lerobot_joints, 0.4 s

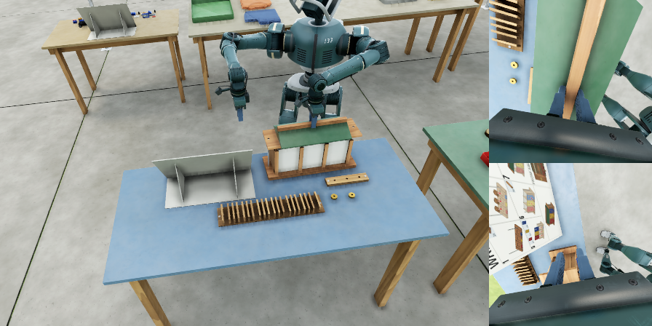R joints 112 35 -114 63 -69 88 92, 581 -285 296, 0 0 -100, -93 -38 0, 24. L joints 111 11 -115 74 -64 77 -13, 524 38 253, 0 0 -100, -93 -38 0, 20. Torso joints 419. Base. Camera 1774 73 1203, -69 -20 -69, -23 97 -5
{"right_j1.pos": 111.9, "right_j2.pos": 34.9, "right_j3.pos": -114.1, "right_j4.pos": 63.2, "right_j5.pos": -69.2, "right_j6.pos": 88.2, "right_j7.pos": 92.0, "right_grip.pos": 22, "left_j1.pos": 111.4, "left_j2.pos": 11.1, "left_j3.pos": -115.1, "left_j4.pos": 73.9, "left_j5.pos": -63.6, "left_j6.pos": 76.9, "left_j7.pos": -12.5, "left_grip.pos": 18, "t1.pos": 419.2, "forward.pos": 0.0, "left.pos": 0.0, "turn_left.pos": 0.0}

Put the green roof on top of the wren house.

{"right_j1.pos": 111.9, "right_j2.pos": 34.9, "right_j3.pos": -114.1, "right_j4.pos": 63.4, "right_j5.pos": -69.2, "right_j6.pos": 88.2, "right_j7.pos": 92.1, "right_grip.pos": 22, "left_j1.pos": 111.1, "left_j2.pos": 11.2, "left_j3.pos": -115.2, "left_j4.pos": 74.3, "left_j5.pos": -63.9, "left_j6.pos": 76.5, "left_j7.pos": -12.3, "left_grip.pos": 0, "t1.pos": 419.4, "forward.pos": 0.1, "left.pos": -0.2, "turn_left.pos": 0.0}
